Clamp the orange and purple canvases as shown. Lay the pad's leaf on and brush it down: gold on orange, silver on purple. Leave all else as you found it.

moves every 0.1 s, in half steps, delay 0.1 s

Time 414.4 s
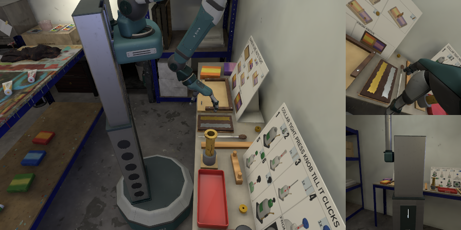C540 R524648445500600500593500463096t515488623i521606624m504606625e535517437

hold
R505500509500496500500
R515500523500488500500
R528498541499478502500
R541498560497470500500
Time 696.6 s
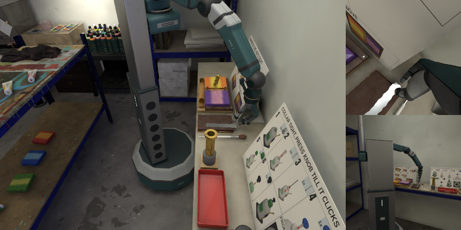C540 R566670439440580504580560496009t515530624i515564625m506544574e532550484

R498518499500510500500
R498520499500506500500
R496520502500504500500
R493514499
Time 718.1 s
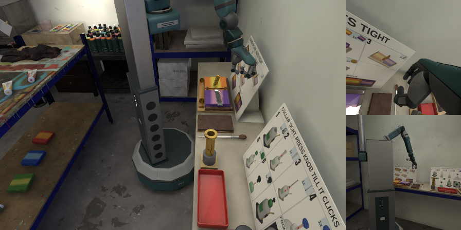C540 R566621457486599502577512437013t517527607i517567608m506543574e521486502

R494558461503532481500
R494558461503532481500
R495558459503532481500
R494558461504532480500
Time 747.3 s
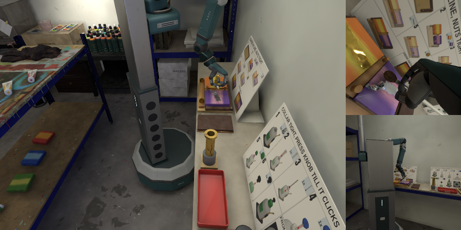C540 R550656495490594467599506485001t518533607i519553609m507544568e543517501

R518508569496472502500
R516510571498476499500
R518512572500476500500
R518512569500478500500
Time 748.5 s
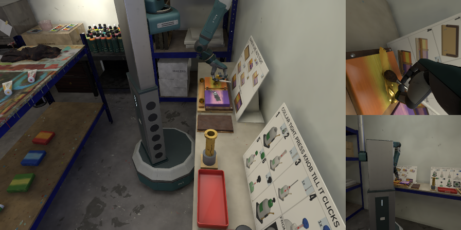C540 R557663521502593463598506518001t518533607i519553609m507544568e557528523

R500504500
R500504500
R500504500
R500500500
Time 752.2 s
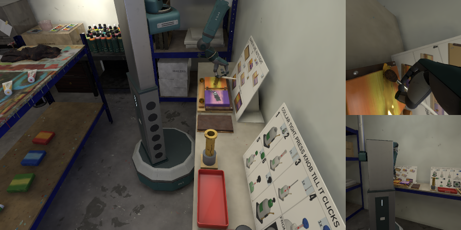C540 R563664532507593463594506532001t518533607i519553609m507544568e559527535

R488478474500510500500
R480490455500516500500
R478498442500520500500
R476500441500520500500
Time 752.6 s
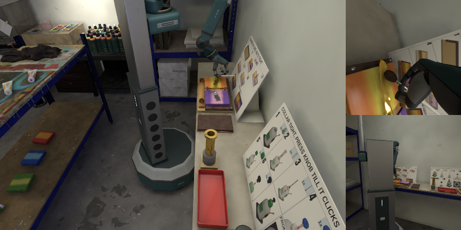C540 R561660528504593463596506526001t518533607i519553609m507544568e558524530

R477500447500518500500
R480502455500516500500
R487508469500510500500
R494514482
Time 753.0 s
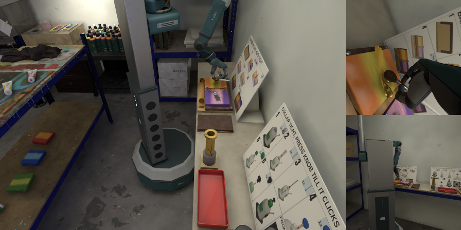C540 R556660517499593463599506514001t518533607i519553609m507544568e555524520

R498518493499502502500
R497518497
R498510499
hold
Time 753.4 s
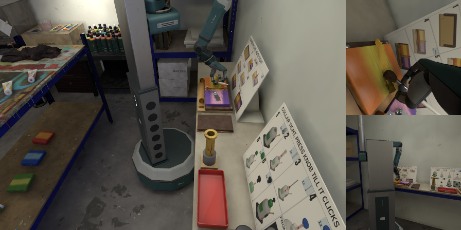C540 R555663515498593463599507511001t518533607i519553609m507544568e555528517

hold
R500498500
R500488500
R500476497
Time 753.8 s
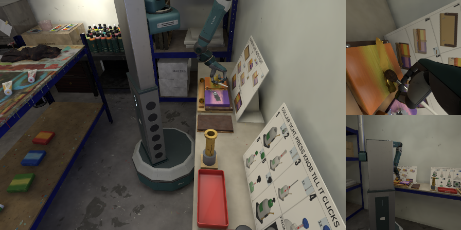C540 R555663515498593463599507511001t518533607i519553609m507544568e555528517

R495474488498504499500
R489482478500508500500
R491496477500510500500
R494508482
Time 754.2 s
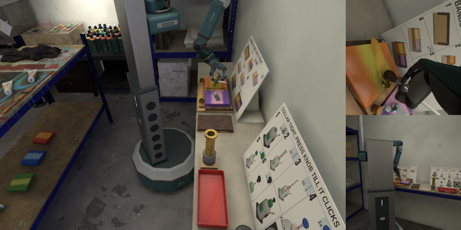C540 R554659512497593463599506508001t518533607i519553609m507544568e553523515

R496514492
R498516496
R498518499
R500516500
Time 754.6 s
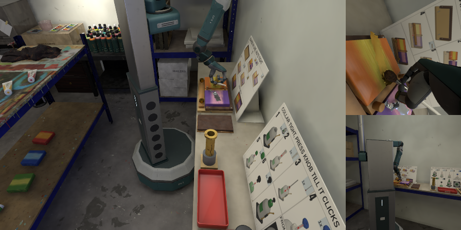C540 R553662511496593462600506506001t518533607i519553609m507544568e552526513

R500510500
hold
hold
R500496500
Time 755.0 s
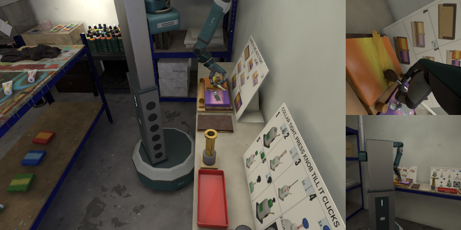C540 R553664511496593462600506506001t518533607i519553609m507544568e553528513

R500486500
R500474500
R500468500
R500470500
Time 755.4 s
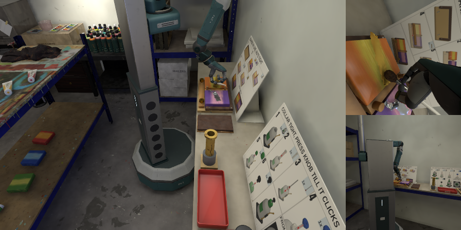C540 R553660511496593462600506506001t518533607i519553609m507544568e552526513

R500482500
hold
hold
R506504508500498500500
R513508519500494500500
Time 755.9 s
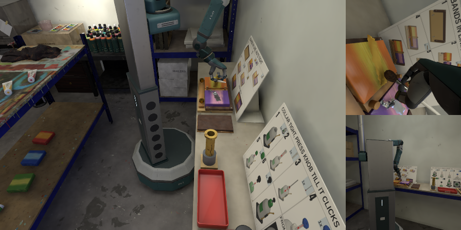C540 R553657511496593463600506506001t518533607i519553609m507544568e552521513

R518514528500490500500
R520516532500488500500
R517518527500490500500
R512518520500492500500
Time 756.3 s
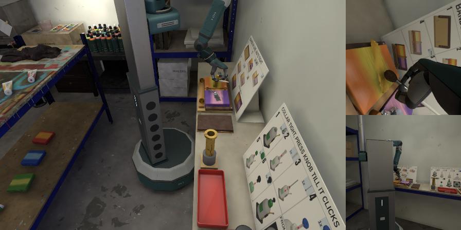C540 R556660515499593463599506512001t518533607i519553609m507544568e554524518

R507518514
R505516512500496500500
R506510515500494500500
R509504520500492500500
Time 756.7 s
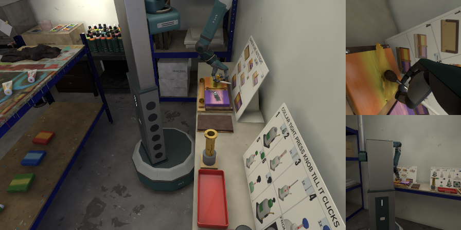C540 R558664518500593463598506516001t518533607i519553609m507544568e556527521

R509500526501492498500
R511500527501492498500
R511500527500490500500
R511500525500490500500
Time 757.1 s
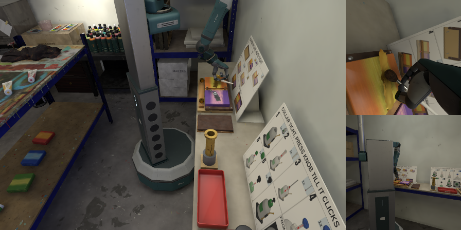C540 R560664523503593463597506522001t518533607i519553609m507544568e558528526

R511500525500492500500
R509500526500492500500
R511500527500490500500
R511500527500492500500
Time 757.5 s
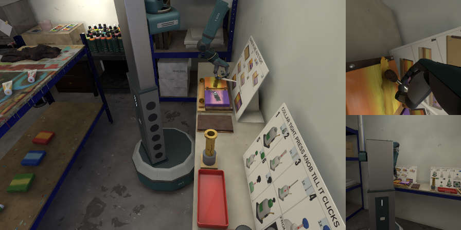C540 R563664528505593463596506528001t518533607i519553609m507544568e559527531

R511500525500492500500
R509498523500492500500
R506492515
R501484506
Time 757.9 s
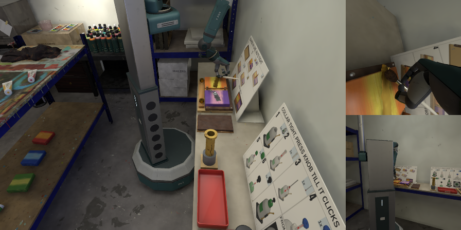C540 R565664533507593463594506534001t518533607i519553609m507544568e560527536

R497480500
R497480500
hold
hold
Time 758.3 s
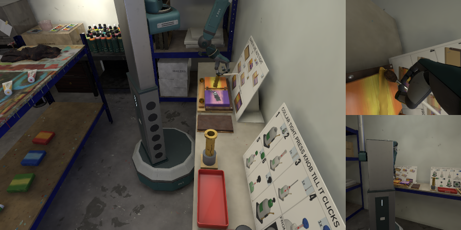C540 R565660534507593463594506534001t518533607i519553609m507544568e559523537

R500500500
hold
R498500499
R496508499
R492516501
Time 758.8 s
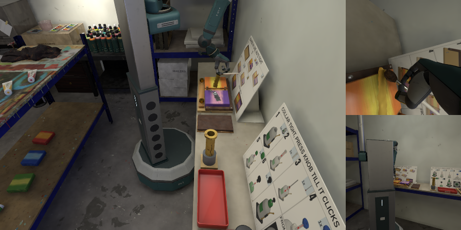C540 R564660534507593463594506534001t518533607i519553609m507544568e559523537

R492520501
R492516501
R489510491500504500500
R490504481500506500500
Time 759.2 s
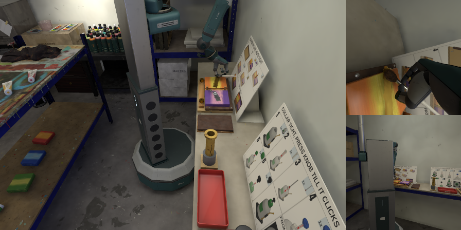C540 R563664534507593463594506534001t518533607i519553609m507544568e560527537

R489502475500508500500
R489500475500508500500
R489500475500510500500
R489500475500510500500
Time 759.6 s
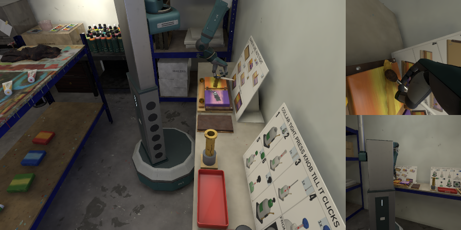C540 R560664530505593463596506529001t518533607i519553609m507544568e559528532

R488500474500508500500
R488500474500508500500
R488500474500508500500
R491500474500510500500
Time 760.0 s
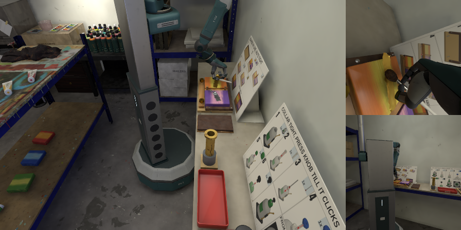C540 R558664525503593463597506522001t518533607i519553609m507544568e558528527

R491500474500510500500
R489500473500508500500
R488500474500508500500
R488500474500508500500
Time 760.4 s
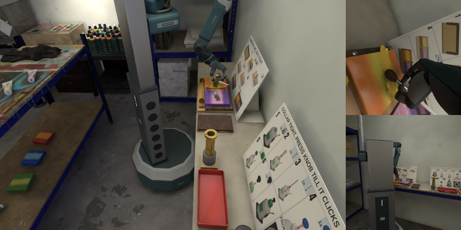C540 R556664519500593463599506516001t518533607i519553609m507544568e556529522

R491500474500508500500
R491500474500510500500
R489500473500510500500
R488500474500508500500
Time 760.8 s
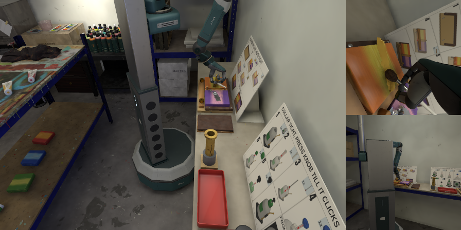C540 R554664514498593463599506509001t518533607i519553609m507544568e555529517

R488500474500508500500
R488500474500508500500
R489500473500510500500
R491500474500510500500
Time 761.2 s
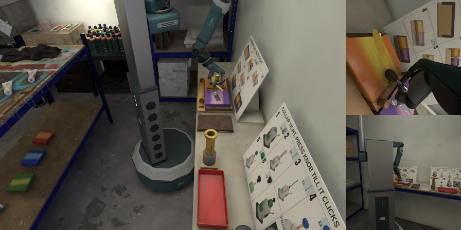C540 R551664509495593463600506503001t518533607i519553609m507544568e552529512

R489498475500508500500
R491498477500506500500
R500500484500504500500
R509500492
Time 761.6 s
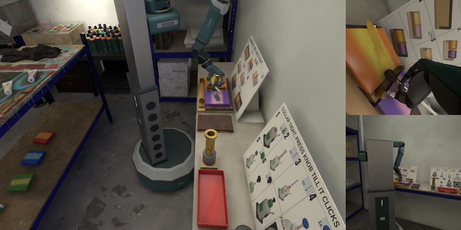C540 R549664505493593463600506497001t518533607i519553609m507544568e550528507

R513500497500498500500
R513500500
R511500509500494500500
R512500517500492500500
